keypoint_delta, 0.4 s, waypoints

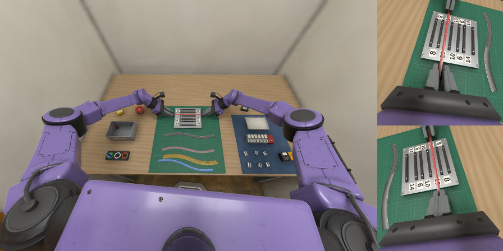R 106 661 473, -68 74 2, 4 0 100, 3. L -118 663 474, 67 74 1, 0 0 -100, 13. Base. Head 5 60. Camera 682, 0 86 50, 100 0 0

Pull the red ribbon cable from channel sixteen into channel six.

R500495500500500505500500496 L500495500500500514500500487 B500500500 E500500
